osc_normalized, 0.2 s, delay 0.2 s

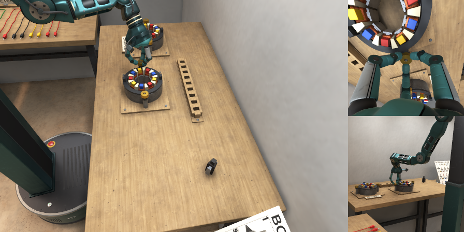R 508 33 85, 0 1 -100, -50 87 0, 22, tips 0 -19 151, 17 10 151, -17 10 151. Base. Camera 387 -712 665, 22 58 -78, 95 -30 5

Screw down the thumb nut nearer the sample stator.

[-0.001, -0.001, -0.002, -0.002, -0.001, -0.671, 0.91, 0.000, -0.010, 0.005, 0.006, 0.000, 0.006, -0.006, 0.000, 0.006, 0.000, 0.000, 0.000]
